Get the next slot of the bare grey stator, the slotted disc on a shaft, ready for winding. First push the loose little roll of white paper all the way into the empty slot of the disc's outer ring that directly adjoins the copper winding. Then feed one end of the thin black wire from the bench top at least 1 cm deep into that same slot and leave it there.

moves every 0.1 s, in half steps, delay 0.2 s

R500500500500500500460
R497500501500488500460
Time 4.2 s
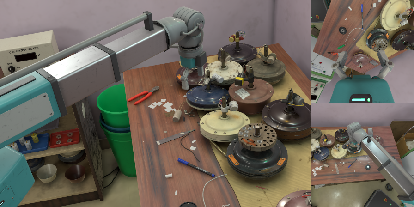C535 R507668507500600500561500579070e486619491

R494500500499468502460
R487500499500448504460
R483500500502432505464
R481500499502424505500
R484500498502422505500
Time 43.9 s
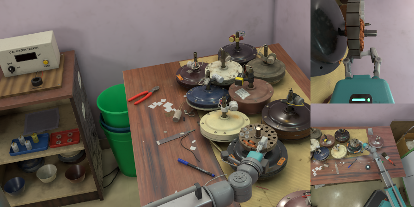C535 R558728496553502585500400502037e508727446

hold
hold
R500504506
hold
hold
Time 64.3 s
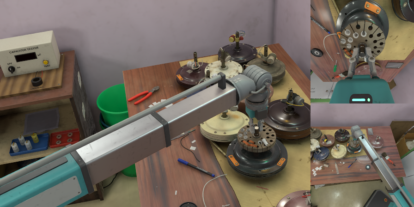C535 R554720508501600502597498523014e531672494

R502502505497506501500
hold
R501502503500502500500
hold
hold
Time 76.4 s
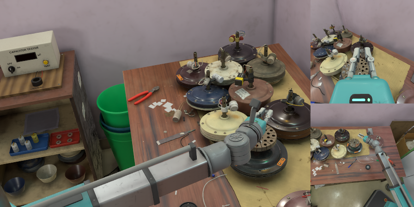C535 R558696496557507582582500443011e506692447

R500550500503500497500e497544501
R500550500e497544501
R500550500e498544499
R500548500e497544501
R500542500e498544499
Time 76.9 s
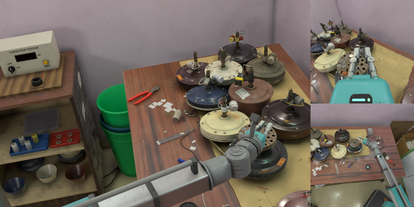C535 R558709496557507582582500443011e506704447

R500530500e498536499
R500516500e498520499
hold
hold
hold
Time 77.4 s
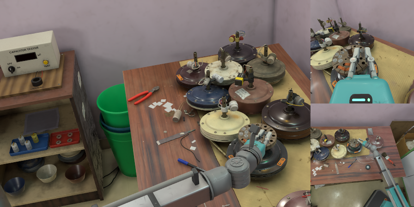C535 R558717496557505582582500443011e506714447

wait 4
R496500494501500503500
R494500489
hold
R499500497
hold
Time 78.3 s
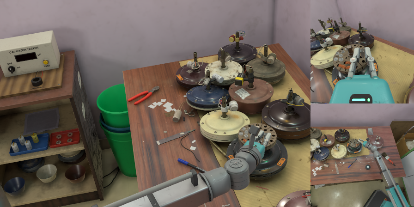C535 R557717495557505582582501443011e506714446

hold
R500504500
R500514500e500514500
R500524500e500524500
R500526500e500526500
hold
R500504500
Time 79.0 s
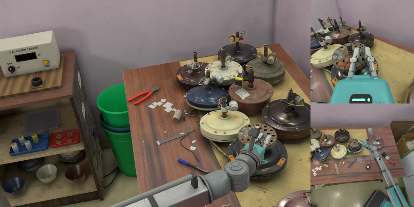C535 R557720495557505582582501443011e506717446

hold
hold
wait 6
R500502500
R500506500
R500506500
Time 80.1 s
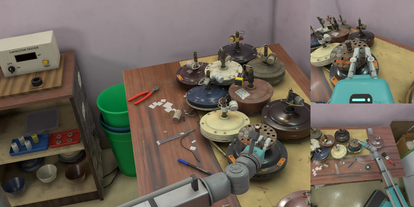C535 R557721495557506582582501443011e506719446

hold
R501504503499500502500
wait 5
R499502504
R499498504
R500496504
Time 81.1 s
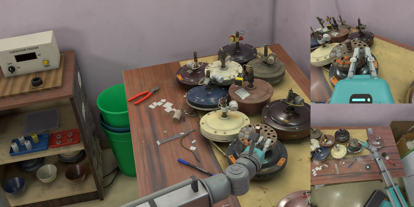C535 R558722494557505582582501442011e506720446

hold
hold
hold
hold
hold
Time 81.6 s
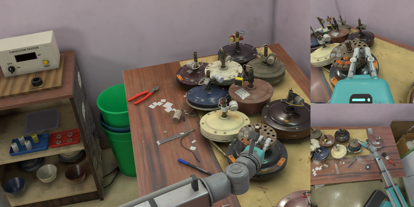C535 R558722495557505582582502443011e506719446

hold
hold
R499498497
hold
R498500499
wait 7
R500502500
R500504500
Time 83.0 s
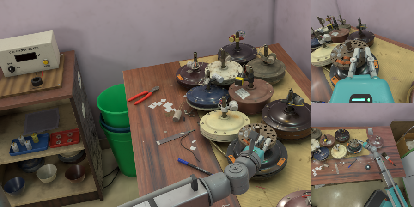C535 R557722495557506582582502443011e505719446

hold
hold
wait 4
R500502500
hold
R500502500
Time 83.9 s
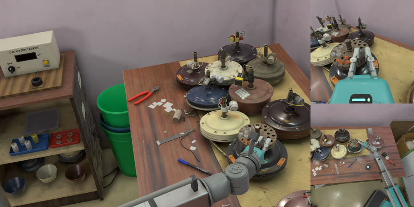C535 R557722495557506582582502443011e505719446

hold
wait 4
R500502500500500500517
hold
R500500500
hold
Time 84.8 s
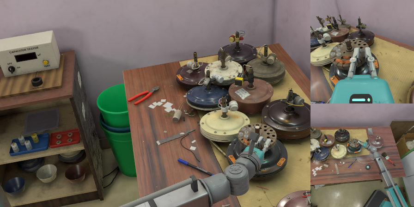C535 R557723495557506582582501443013e505720446

hold
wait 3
R500498500
R500490500e500492500
R500480500e500480500
R500468500e500470500
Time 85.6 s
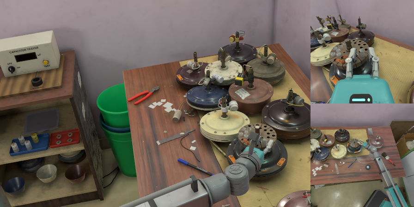C535 R557722495557505582582502443028e505720446

R500460500e500462500
R500450500e500456500
R500442500e500454500
R500440500e500454500
R500446500e500456500
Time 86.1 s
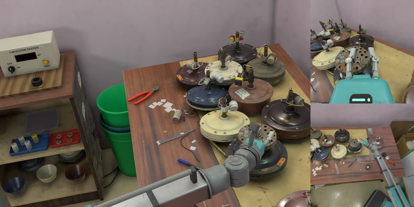C535 R557712495557505582582502443028e505711446

R500448500e500456500
R500448500e500456500
R500450500e500456500
R500448500e500456500
R500446500e500456500
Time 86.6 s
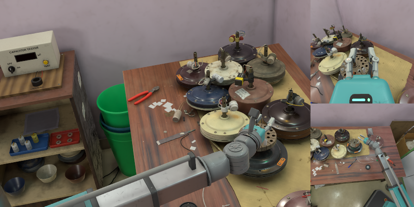C535 R557699495557504582582502443028e505699446

R498448499e498456499
R500450500e498456499
R500448500e500456500
R500448500e500456500
R500448500e500456500
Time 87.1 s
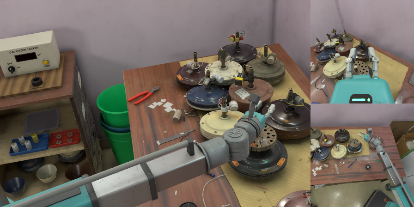C535 R557687495557504582582501443028e505686446

R500448500e500456500
R500448500e500456500
R500448500e500456500
R500454500e500456500
R500462500e500456500
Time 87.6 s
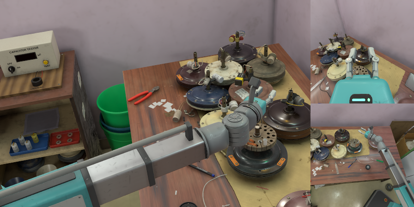C535 R557674495557504582582502443028e505674446

R500474500e500468500
R500486500e500486500
R500498500
hold
hold
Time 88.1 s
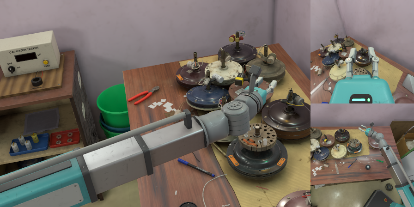C535 R557667495557506582582502443028e505664446

R498500499499500497500
R491506496490496492500
R482514495482492487500
R473522492472486478500
R468528490465482474500
R465532486461482472500
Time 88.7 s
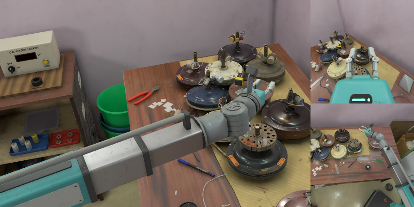C535 R555669494555509583583493445028e504664445

R467534485461480472500
R468536488461478472500
R472538489461478474500
R476540495463476475500
R481540499462474477500
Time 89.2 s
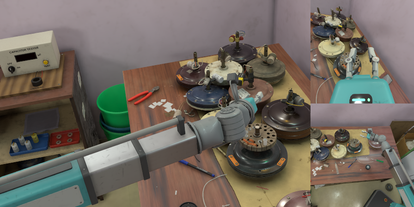C535 R547677491544525586585456469028e501664440

R487540506464474477500
R489538511464472477500
R494540517463470479500
R498538521463470479500
R504538523464468482500
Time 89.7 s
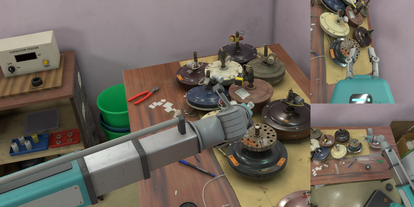C535 R542687491532546583575434508028e502665442

R507538522464468482500
R509538521466466483500
R508536518466466483500
R511536517465466485500
R512534513465464485500
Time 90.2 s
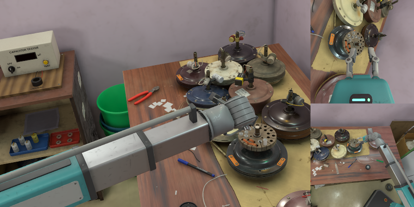C535 R543697497519567571553432550028e510664452

R515532510466464487500
R516530508466464489500
R518528505466464489500
R520526503465464491500
R521524502465464491500
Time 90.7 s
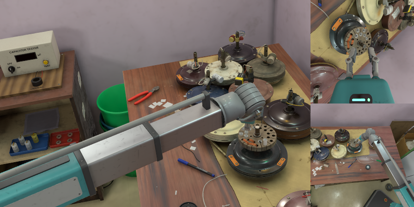C535 R546706500509585551523448582028e519664465

R523520500464464493500
R525516497465464495500
R527512496465464497500
R523510496470470499500
R518506498477478500500
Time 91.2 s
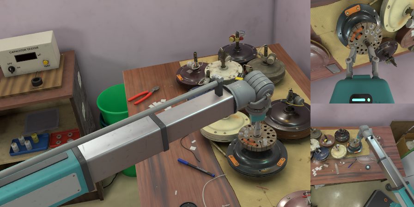C535 R552712500502597523489477597028e528664478

R511502498485484499500
R507500498489490500500
hold
hold
hold
